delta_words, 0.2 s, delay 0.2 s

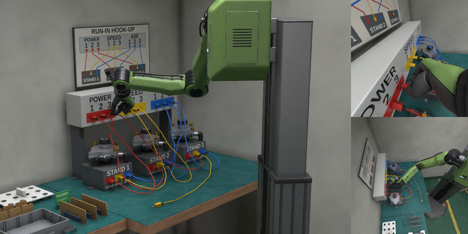R -254 464 2245, -55 78 30, 65 16 74, 0, tips 15 37 123, 16 57 126, 6 45 63, -10 44 56. Base. Camera 733, 0 21 98, 100 1 0

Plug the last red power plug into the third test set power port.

R left 14 up 1 away 4 tipnear 1 tipleft 1 open 1t507536480i509461475m500500500r500500500 B500500500
